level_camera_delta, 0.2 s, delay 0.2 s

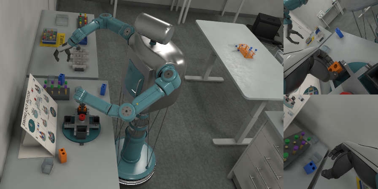R -354 1127 1585, 0 100 0, -99 0 -12, 50, tips 15 14 125, 21 79 126, 4 79 125. L -161 1228 1247, 0 100 1, 15 1 -99, 25, tips 15 -27 124, 21 -66 125, 4 -67 125. Base. Camera 1329, 12 64 76, 98 -18 0

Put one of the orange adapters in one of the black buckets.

R500500500500500500499t500500500i500500500m500500500 L500505500500500500485t504473490i499517494m500510496 B500500500
